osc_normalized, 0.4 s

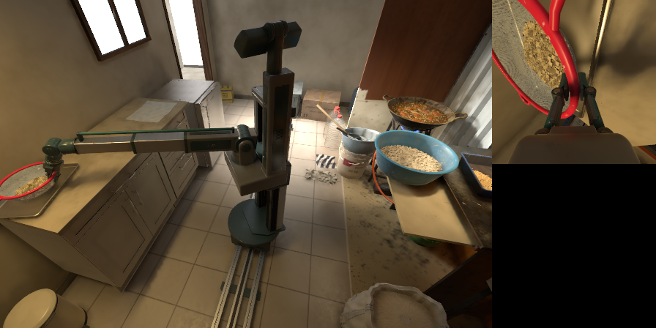R 1078 -153 265, 51 -10 -85, -84 17 -52, 15. Base. Camera 341 983 1053, -22 -72 -66, -94 33 -5

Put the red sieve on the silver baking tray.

[0.000, 0.000, 0.000, 0.000, 0.000, 0.000, -0.15, 0.000, 0.000, 0.000]
